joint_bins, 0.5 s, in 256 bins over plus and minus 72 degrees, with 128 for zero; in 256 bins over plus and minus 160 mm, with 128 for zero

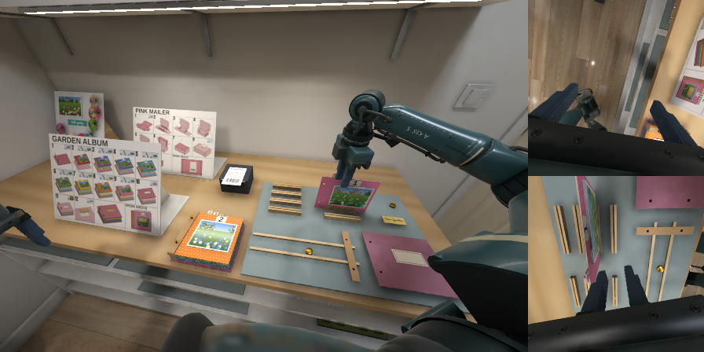R joints 75 73 -63 106 -90 104 -42, 415 -384 188, 0 0 -100, -96 29 0, 26. L joints 134 69 -124 124 -83 92 111, 375 324 219, 9 15 -98, 87 -49 1, 108. Torso joints 369. Base. Camera 110 -30 510, 75 -27 -61, -34 -94 0

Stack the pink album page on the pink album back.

130 129 130 107 124 132 124 60 128 128 128 128 128 128 128 250 128 128 128 128
